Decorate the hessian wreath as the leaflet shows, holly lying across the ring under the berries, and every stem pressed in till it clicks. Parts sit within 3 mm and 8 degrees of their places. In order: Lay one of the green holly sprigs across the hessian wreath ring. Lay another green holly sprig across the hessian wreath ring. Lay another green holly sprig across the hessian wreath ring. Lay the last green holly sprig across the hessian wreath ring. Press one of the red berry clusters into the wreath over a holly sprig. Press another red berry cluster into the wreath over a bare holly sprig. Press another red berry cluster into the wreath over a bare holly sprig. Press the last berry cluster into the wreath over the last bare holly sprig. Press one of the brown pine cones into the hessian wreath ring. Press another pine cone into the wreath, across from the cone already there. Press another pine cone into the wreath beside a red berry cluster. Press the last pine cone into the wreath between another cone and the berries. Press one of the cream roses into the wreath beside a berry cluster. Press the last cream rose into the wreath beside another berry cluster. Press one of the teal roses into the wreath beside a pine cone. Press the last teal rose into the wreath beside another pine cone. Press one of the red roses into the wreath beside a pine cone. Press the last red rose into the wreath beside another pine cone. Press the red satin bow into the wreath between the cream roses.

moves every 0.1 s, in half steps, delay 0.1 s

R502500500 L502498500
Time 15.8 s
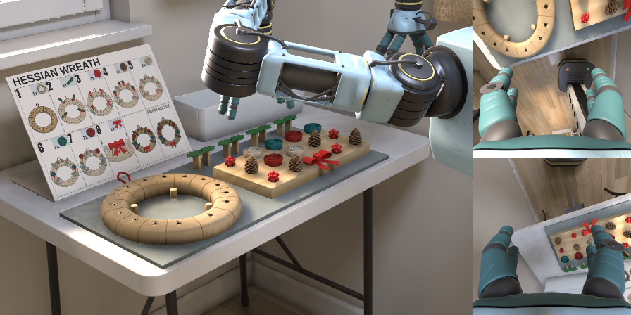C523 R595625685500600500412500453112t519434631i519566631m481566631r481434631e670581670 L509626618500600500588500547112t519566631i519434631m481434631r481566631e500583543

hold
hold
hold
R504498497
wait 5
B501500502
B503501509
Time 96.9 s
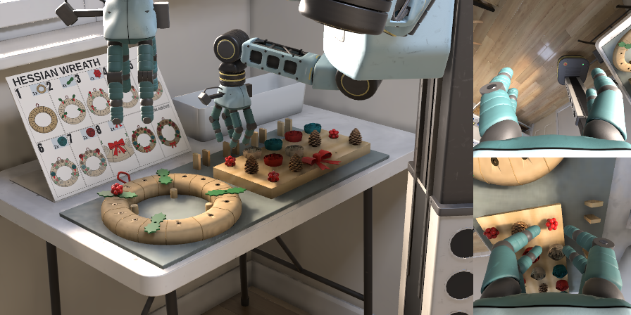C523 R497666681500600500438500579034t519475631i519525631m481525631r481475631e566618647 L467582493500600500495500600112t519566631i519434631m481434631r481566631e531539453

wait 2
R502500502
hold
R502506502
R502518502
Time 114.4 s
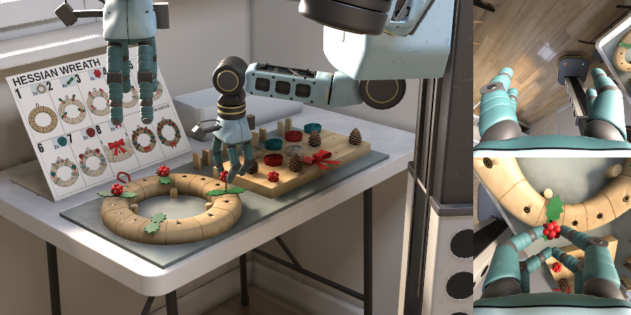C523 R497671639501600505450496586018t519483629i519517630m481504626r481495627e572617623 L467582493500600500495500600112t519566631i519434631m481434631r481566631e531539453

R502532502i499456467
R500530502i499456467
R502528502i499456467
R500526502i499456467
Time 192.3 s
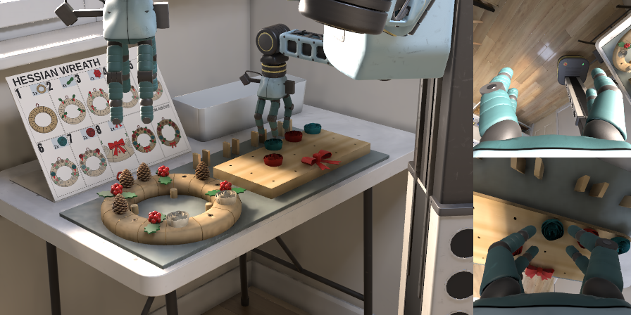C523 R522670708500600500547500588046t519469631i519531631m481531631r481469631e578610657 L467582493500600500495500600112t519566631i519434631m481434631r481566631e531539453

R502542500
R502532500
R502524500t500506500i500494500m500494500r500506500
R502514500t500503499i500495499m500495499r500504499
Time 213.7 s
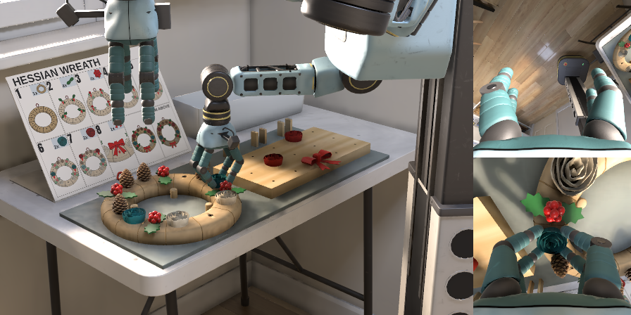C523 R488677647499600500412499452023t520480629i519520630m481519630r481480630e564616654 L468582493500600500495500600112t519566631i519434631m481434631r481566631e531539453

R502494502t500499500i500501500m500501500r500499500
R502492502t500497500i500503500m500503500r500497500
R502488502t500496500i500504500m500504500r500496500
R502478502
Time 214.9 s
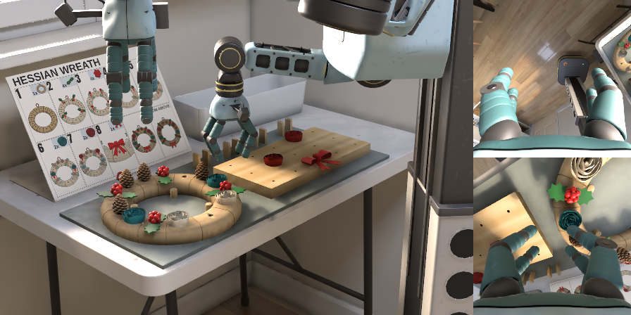C523 R497664656499600499407499463044t519470631i519530631m481530631r481470631e574613655 L467582493500600500495500600112t519566631i519434631m481434631r481566631e531539453

R598502603502526498500e574462485
R590508594502528498500
R580514582502528498500
R561516561502524498500
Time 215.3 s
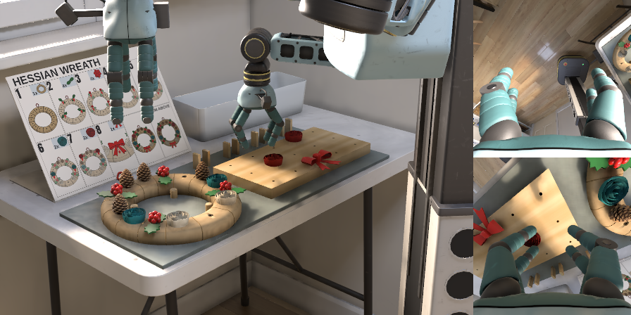C523 R512664672499600499403499477045t519469631i519531631m481531631r481470631e586607654 L467582493500600500495500600112t519566631i519434631m481434631r481566631e531539453

R544518544502518500500
R526512525
R513508512502506500500
R505502505
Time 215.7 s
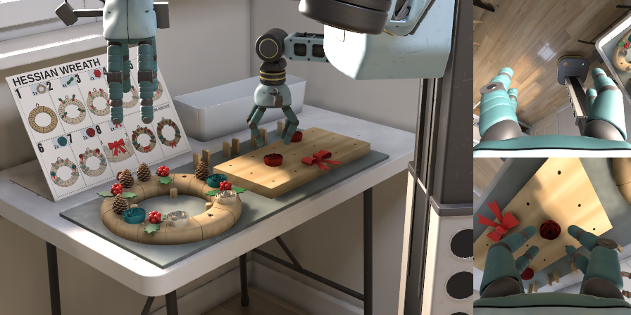C523 R520666681500600499401500489045t519469631i519531631m481531631r481470631e591604652 L467582493500600500495500600112t519566631i519434631m481434631r481566631e531539453

hold
hold
R502512502
R502526502
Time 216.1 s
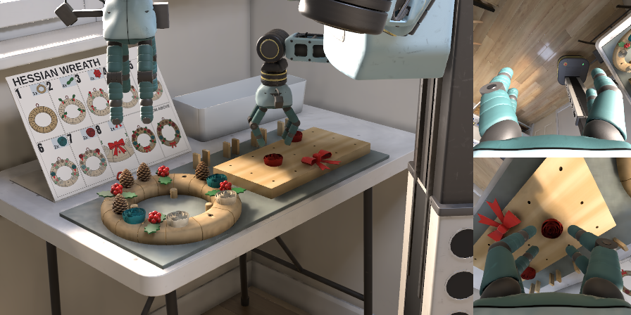C523 R521667681500600500401500489045t519469631i519531631m481531631r481470631e591604652 L467582493500600500495500600112t519566631i519434631m481434631r481566631e531539453

R502542502
R500548502
R502548500
R502542500
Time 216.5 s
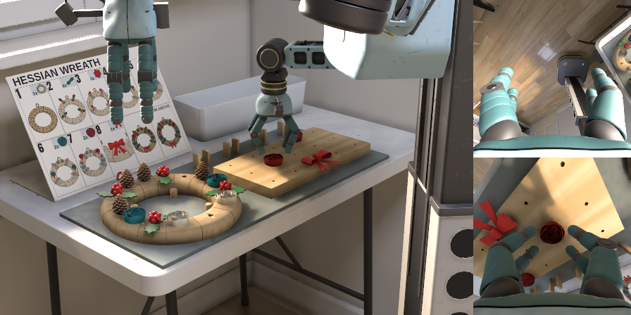C523 R521673682500600500401500489045t519469631i519531631m481531631r481470631e590605651 L467582493500600500495500600112t519566631i519434631m481434631r481566631e531539453

R502532500
R502524500t500506500i500494500m500494500r500506500
R502514502t500503499i500495499m500495499r500505499
R502508502t500514497i500478494m500478494r500522494
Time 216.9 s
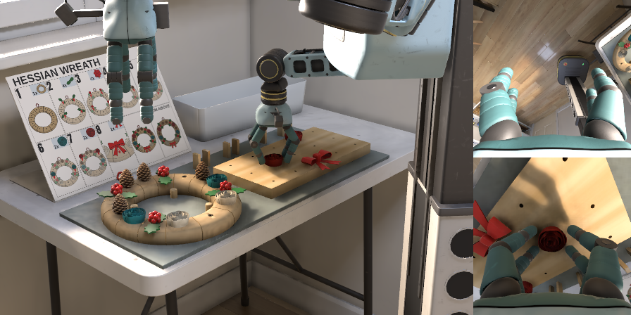C523 R521678681500600500401500489041t519472631i519529631m481529631r481472631e589606651 L467582493500600500495500600112t519566631i519434631m481434631r481566631e531539453

Rt500505500i500495500m500495500r500505500
R500502500t500500501i500502501m500502501r500498501
Rt500510497i500482494m500483494r500518494
Rt500523490i500464482m500464482r500536482
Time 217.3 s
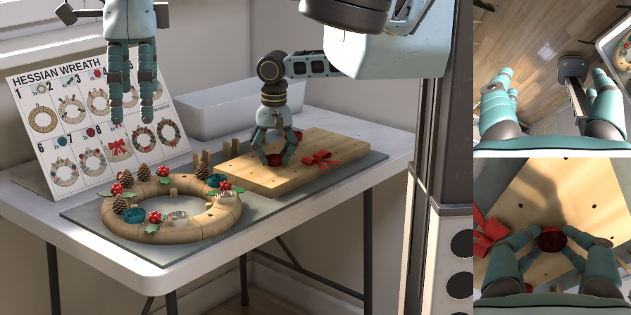C523 R521679682500600500401500489032t519476631i519524631m481523631r481476631e588606651 L467582493500600500495500600112t519566631i519434631m481434631r481566631e531539453

Rt500531484i500454470m500455470r500546470
Rt500529485i500457471m500458472r500544471
R502498502t499527487i500458473m500459474r500542473
R502496500t499525488i500459474m500460475r500541474
R502488500m500461475
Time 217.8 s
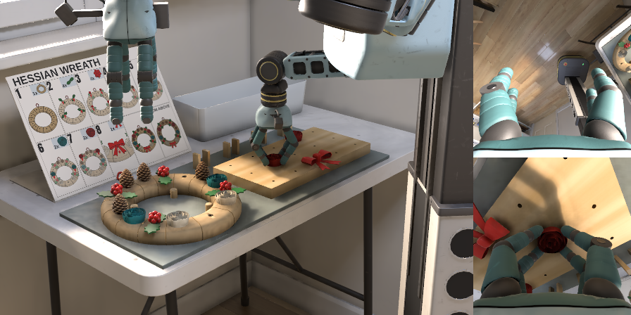C523 R521679682500600500401500489025t520480629i519521630m481520630r481479630e588606651 L467582493500600500495500600112t519566631i519434631m481434631r481566631e531539453

R502478500i500460475
R502458500
R500434498
R486412491
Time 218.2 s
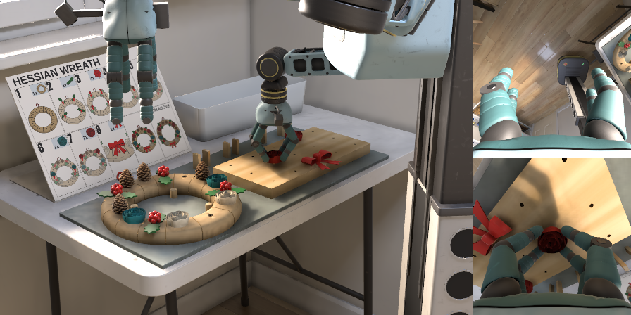C523 R521676682500600500401500489025t519480629i519521630m481520630r481479630e589606651 L467582493500600500495500600112t519566631i519434631m481434631r481566631e531539453

R465398477
R434408456t499524489m500461476r500541475
R408438437
R389470425
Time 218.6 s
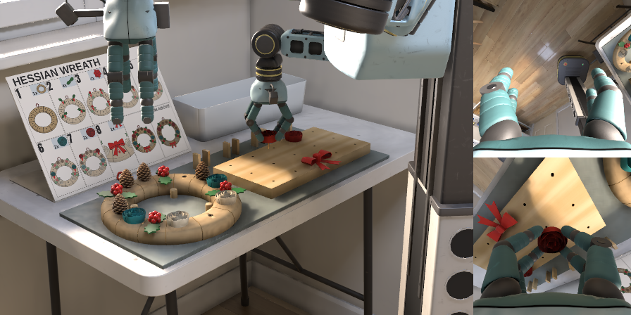C523 R516661678500600500401500490025t519480629i519521630m481520630r481479630e588605653 L467582493500600500495500600112t519566631i519434631m481434631r481566631e531539453

R378488421e392552510
R375496417e384550501
R375496417e378544492
R375498415
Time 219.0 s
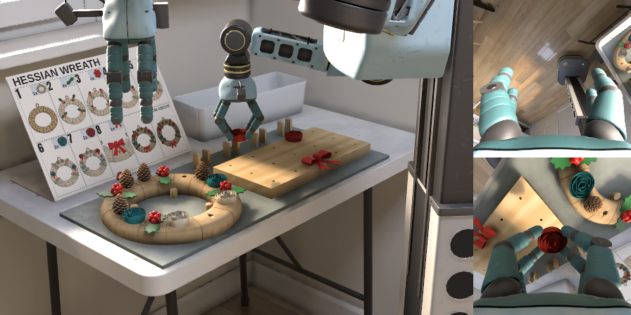C523 R497658666501600500401501490025t519480629i519521630m481520630r481479630e572613656 L467582493500600500495500600112t519566631i519434631m481434631r481566631e531539453

R375498417
R375498417
R375498417499498504500
R377496415
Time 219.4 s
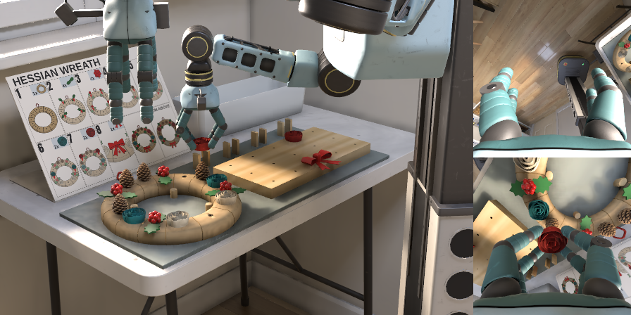C523 R477658653501600501401501490025t519480629i519521630m481520630r481479630e552618653 L467582493500600500495500600112t519566631i519434631m481434631r481566631e531539453

R377496415
R377498415
R375500415
R382506420
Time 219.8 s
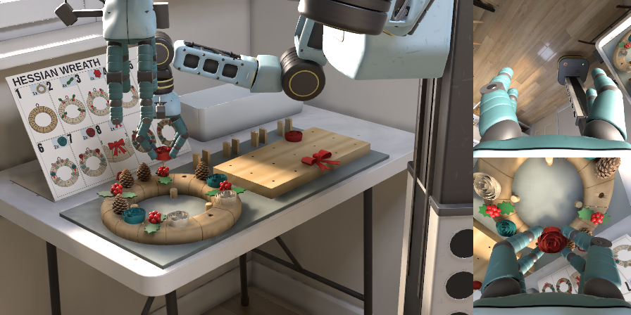C523 R457658639501600501401501489025t519480629i519521630m481520630r481479630e532618647 L467582493500600500495500600112t519566631i519434631m481434631r481566631e531539452

R396514429
R417522443
R443526459
R466522474
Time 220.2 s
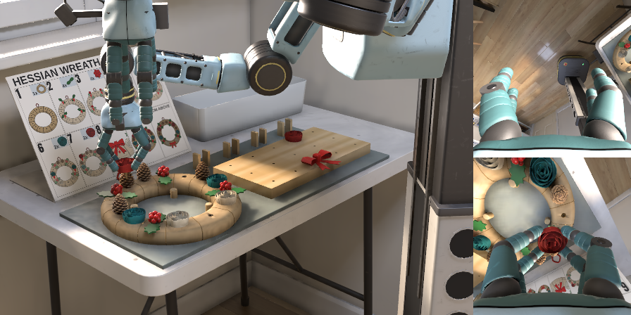C523 R439660627501600501401501489025t519480629i519521630m481520630r481479630e515612639 L467582493500600500495500600112t519566631i519434631m481434631r481566631e531539452

R485514487
hold
hold
hold
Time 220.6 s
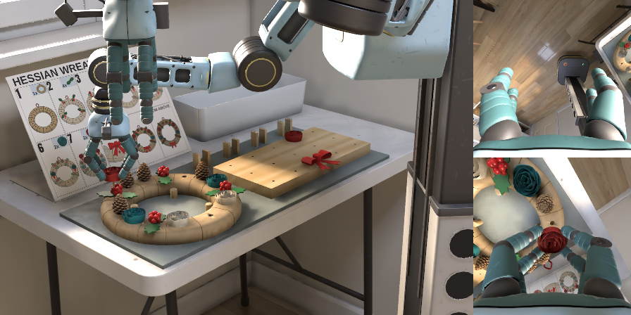C523 R435663624500600500401500489025t519480629i519521630m481520630r481479630e511609636 L467582493500600500495500600112t519566631i519434631m481434631r481566631e531539452

R502512500t499524490i501460475m501461476r501541474
R502522500
R502534498
R502536498
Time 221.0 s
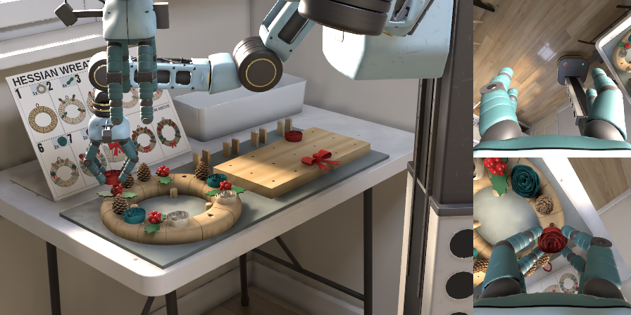C523 R435665623500600500401500489025t519479629i519521630m481520630r481479630e511609636 L467582493500600500495500600112t519566631i519434631m481434631r481566631e531539452

R502536500i501460475m501462476r501540474
R502532502i501460476m501462477r501540475
R502530502t499523490i501460476m501462477r501540475
R502528502t499525489i501459474m501460475r501542473
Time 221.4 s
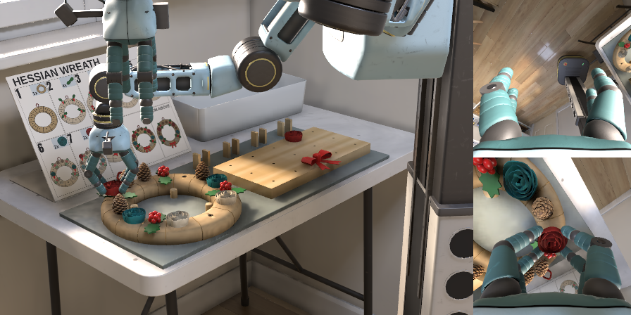C523 R435671623500600500401500489025t519479629i519521630m481520630r481479630e510609635 L467582493500600500495500600112t519566631i519434631m481434631r481566631e531539452

R502528502t499526488i501457472m501459473r501543471
R502530502i501457471m501459472r501543470
R502530502i501457471m501459472r501543470
R502528502i501457471m501459472r501543470
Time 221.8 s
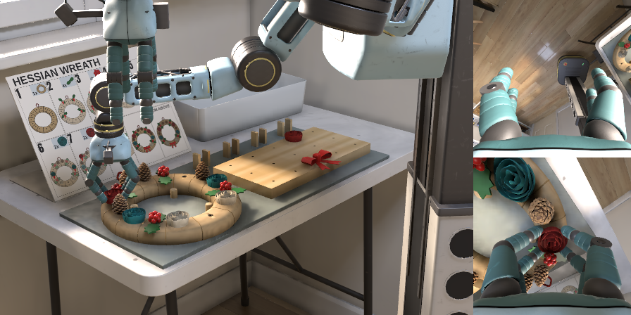C523 R435676623500600500401500489025t519480629i519521630m481520630r481479630e510609635 L467582493500600500495500600112t519566631i519434631m481434631r481566631e531539452

R502524502i501457471m501459472r501543470
R502524502i501457471m501459473r501543471
R502524502t499527488i501457471m501458472r501543471
Rt499528486
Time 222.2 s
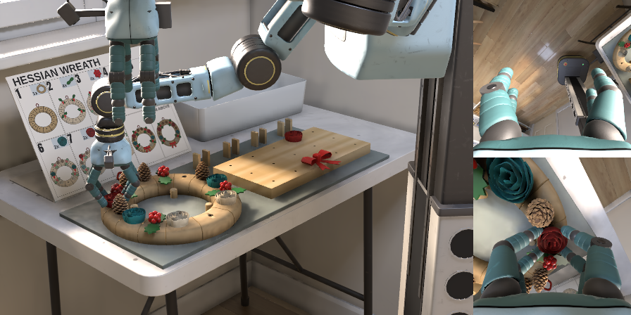C523 R434678623499600500401499489025t519480629i519520630m481519630r481479630e509608634 L468581493500600500495500600112t519566631i519434631m481434631r481566631e531539453

hold
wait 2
R502510502
R502500502t499521491i500465481m500466481r500535481
R502496502t500508498i500487496m500487496r500513496
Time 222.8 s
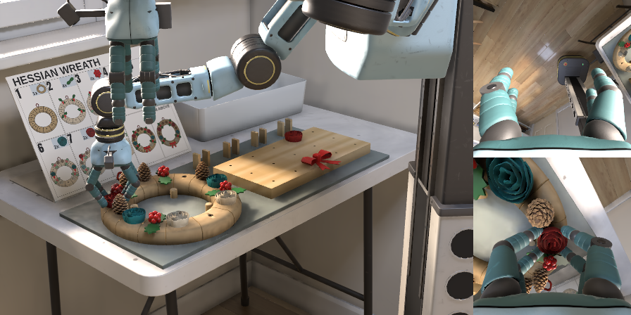C523 R434677623499600500401499489025t519480629i519520630m481519630r481479630e509608634 L468582493500600500495500600112t519566631i519434631m481434631r481566631e531539453

R502494502t500499500i500501500m500501500r500499500
R502492502t500497500i500503500m500503500r500497500
R502488502t500497500i500504500m500504500r500497500
R502478502
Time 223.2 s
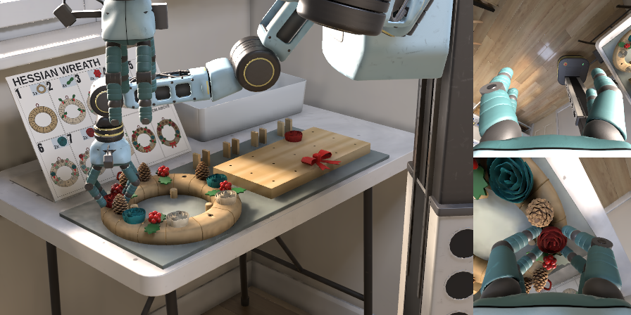C523 R434677623500600500401500489030t520477629i519523630m481522630r481476630e510609634 L467582493500600500495500600112t519566631i519434631m481434631r481566631e531539452

R505466503500502500500
R515452511500510500500i500502500m500502500r500499500
R528440525500520500500t499496500i500505500m500505500r500496500
R551446551500530500500t499495501m500506500r500495500
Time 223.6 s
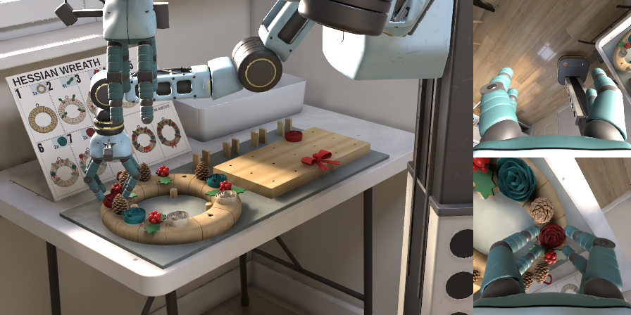C523 R435673623499600500400499490034t520475629i519525630m481524630r481475630e511610635 L467582493500600500495500600112t519566631i519434631m481434631r481566631e531539452

R577462576500540500500i500504501m500505501r500496501
R594482593500544500500t500497501r500497501
R604494601500548498500i500502501m500502501
R606500601500548498500
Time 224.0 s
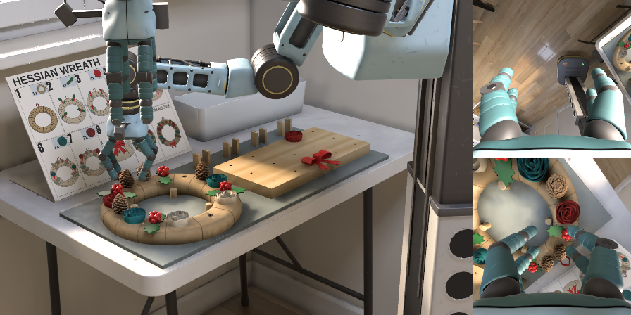C523 R444665633498600500400498509044t519470630i519530631m481530631r481470631e522615640 L467582493500600500495500600112t519566631i519434631m481434631r481566631e531539452

R606500601500548498500
R606500601500548498500e591516516
R607500603502548498500
R607502603502548498500
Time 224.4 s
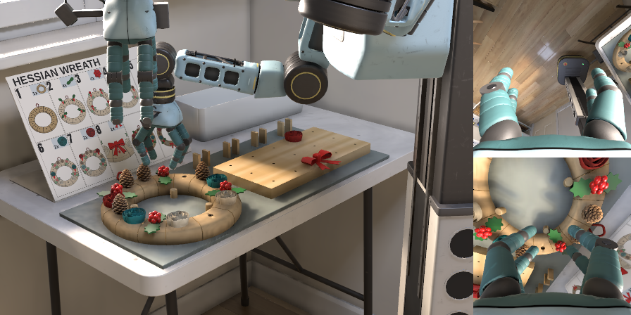C523 R461665649498600499406498535046t519469631i519531631m481531631r481469631e538619645 L467582493500600500495500600112t519566631i519434631m481434631r481566631e531539452

R607502603502548498500
R607502603500548498500
R606502601500548498500
R606500601502548498500
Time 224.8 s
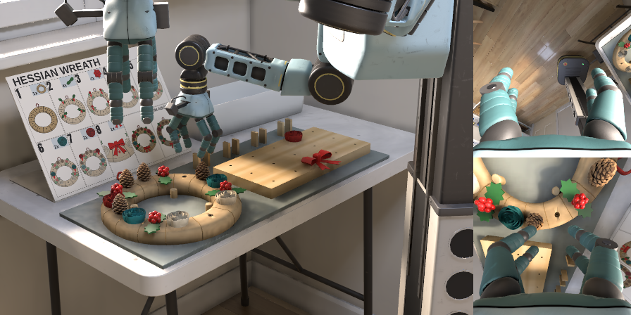C523 R477665665498600500419499558046t519469631i519531631m481531631r481469631e552620646 L467582493500600500495500600112t519566631i519434631m481434631r481566631e531539452

R606500601502548498500
R606500601502548498500
R606502601500548498500
R606502601500550498500
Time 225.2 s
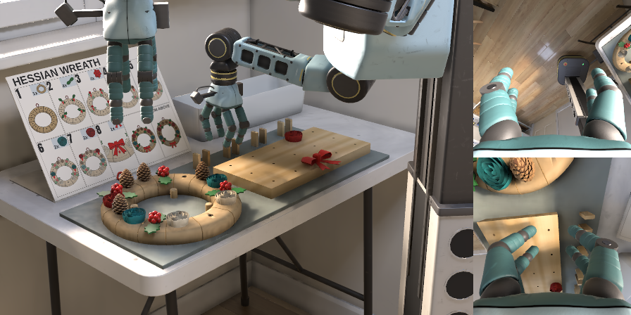C523 R494665681499600500437499577046t519469631i519531631m481531631r481469631e562619646 L467582493500600500495500600112t519566631i519434631m481434631r481566631e531539453

R604502601502548498500
R604500601502548498500
R606500601502548498500
R606500601502548498500
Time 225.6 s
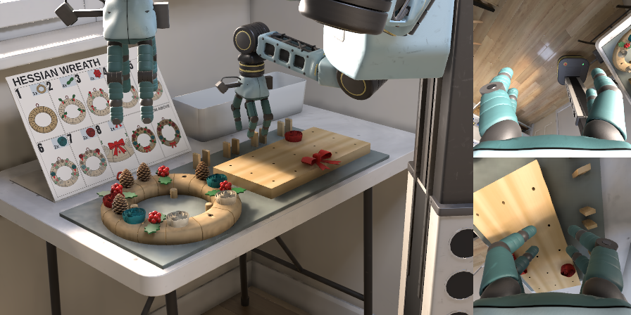C523 R512665699499600500463500593046t519469631i519531631m481531631r481469631e568617647 L467582493500600500495500600112t519566631i519434631m481434631r481566631e531539453

R604500599502548500500
R596504589502548500500
R583506577500546500500
R565508560500540498500
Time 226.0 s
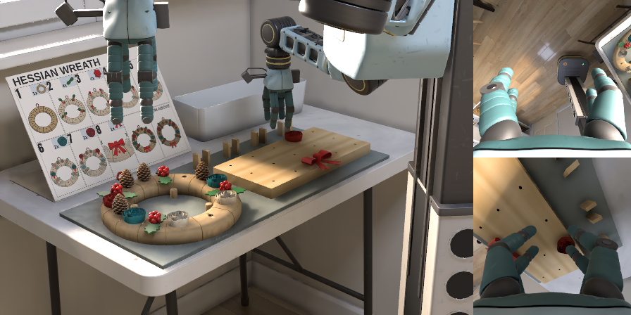C523 R528666715499600500488500599046t519469631i519531631m481531631r481469631e570616651 L467582493500600500495500600112t519566631i519434631m481434631r481566631e531539453

R546508544500532498500
R528506525502522498500
hold
hold
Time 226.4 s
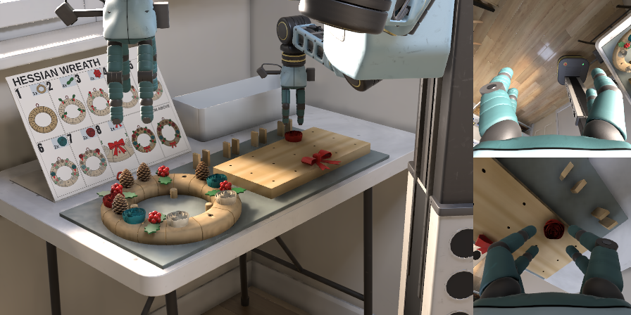C523 R535667722500600499506501600046t519469631i519531631m481531631r481469631e569615653 L467582493500600500495500600112t519566631i519434631m481434631r481566631e531539453

hold
hold
hold
R502512500
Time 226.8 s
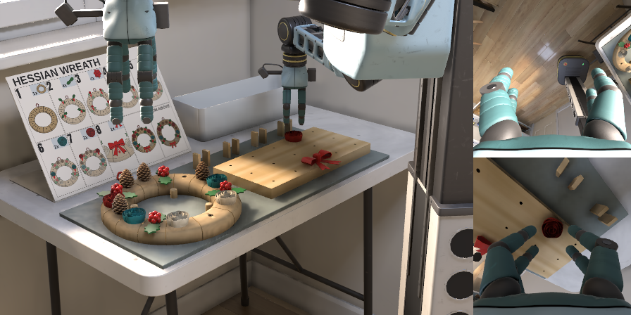C523 R535667722500600500507500600046t519469631i519531631m481531631r481469631e569615653 L467582493500600500495500600112t519566631i519434631m481434631r481566631e531539453

R502526500
R502540500
R502546500
R502546500
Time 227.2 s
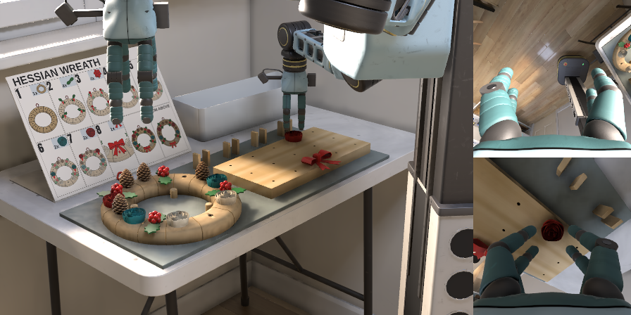C523 R535672722500600500507500600046t519469631i519531631m481531631r481469631e568616653 L467582493500600500495500600112t519566631i519434631m481434631r481566631e531539453

R502542498
R502534498
R502524500t500505501i500494500m500494500r500506500
R502514500t500503500i500495499m500495499r500505499
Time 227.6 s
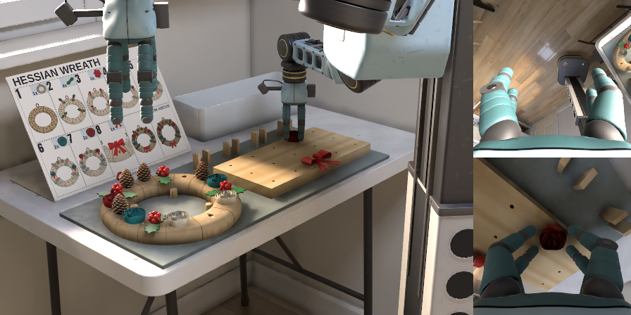C523 R535678721500600500507500600045t519469631i519531631m481531631r481469631e567616653 L467582493500600500495500600112t519566631i519434631m481434631r481566631e531539453

R502508500t500514497i500478494m500478494r500522494
R502504500t500505500i500495500m500495500r500505500
Rt500504501i500502501m500500501r500498501
Rt500509497i500484495m500484495r500516495
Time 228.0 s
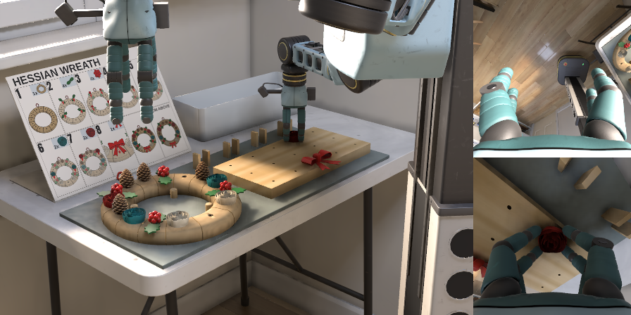C523 R535679722500600500507500600031t519476631i519523631m481523630r481477630e567616653 L467582493500600500495500600112t519566631i519434631m481434631r481566631e531539453

Rt500522491i500464483m500465483r500535483
Rt500530484i500454470m500454470r500546471
Rt499524489i500462478m500462478r500538479
R502498500t499517493i500470485m500471485r500530485
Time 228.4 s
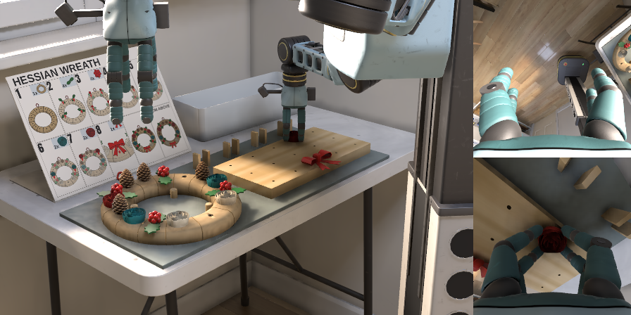C523 R535679722500600500507500600025t520480629i519521630m481520630r481479630e567616653 L467582493500600500495500600112t519566631i519434631m481434631r481566631e531539453

R502496500i500471486m500472486r500529486
R502488500t499516494
R502478500
R500458498
R500436498
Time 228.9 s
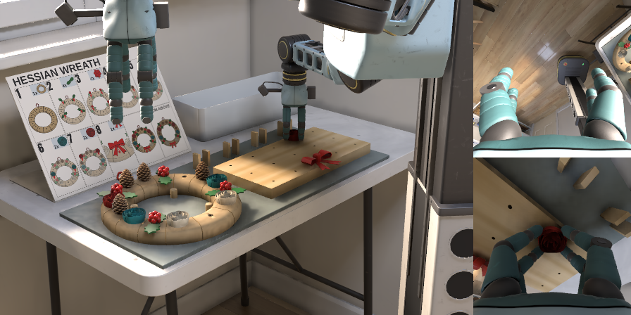C523 R535678722500600500507500600025t520479629i519521630m481520630r481479630e567616653 L467582493500600500495500600112t519566631i519434631m481434631r481566631e531539453

R485420485
R462416463t499519493i500468484m500469484r500532484
R436430437500500500500t498522491i500464480m500465481r500536480
R416456417t498524489i500461477m500462477r500539477
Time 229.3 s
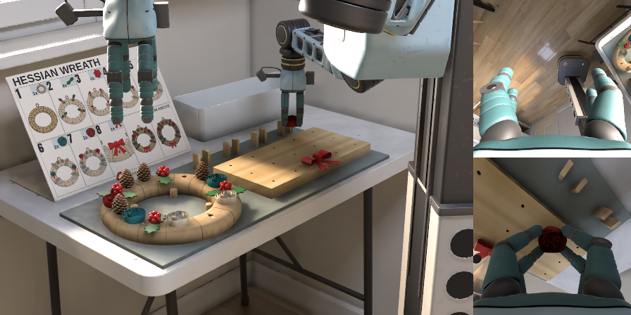C523 R533667720500600500507500600025t520479629i519521630m481520630r481479630e568616652 L467582493500600500495500600112t519566631i519434631m481434631r481566631e531539453

R405480405
R398492400
R398498400i501462478
R396498401
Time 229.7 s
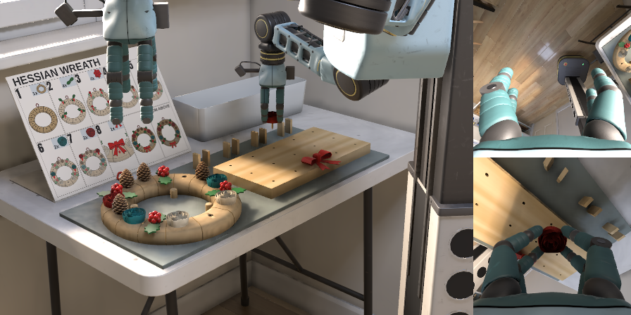C523 R517661704501600501507499600025t519479629i519521630m481520630r481479630e563619643 L467582493500600500495500600112t519566631i519434631m481434631r481566631e531539453

R398500400
R398500398t499518493i501469484m501469484r501532484
R398498398t499515494i501473487m501473487r501528487
R396498399i501472487m501473487r501528487
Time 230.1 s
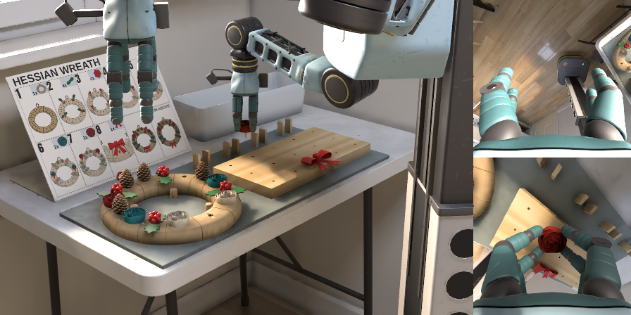C523 R502661690501600501507499600025t519479629i519521630m481520630r481479630e557621638 L467582493500600500495500600112t519566631i519434631m481434631r481566631e531539453

R396498401500500502500i501472487m501473487r501528487
R396500401t499516494i501471486m501472486r501529486
R403500405t499520493i501467483m501468483r501533483
R414502415t499517494i501471486m501471486r501530486
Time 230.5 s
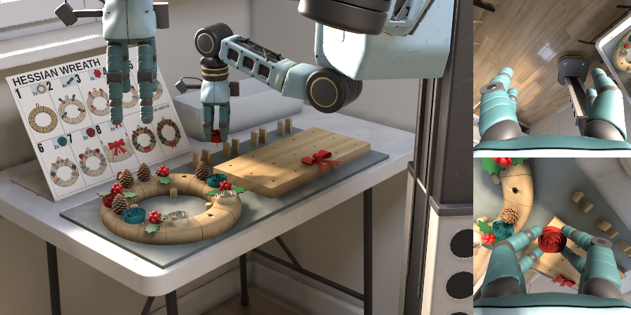C523 R486661673501600501507499600026t520479629i519521630m481520630r481479630e548621632 L467582493500600500495500600112t519566631i519434631m481434631r481566631e531539453

R429504431t499518493i501469484m501469484r501532484
R449506449t499521491i501465481m501466481r501535481
R467506468t499523490i501462478m501463478r501538478
R484504483t499518493i501469484m501470484r501531484
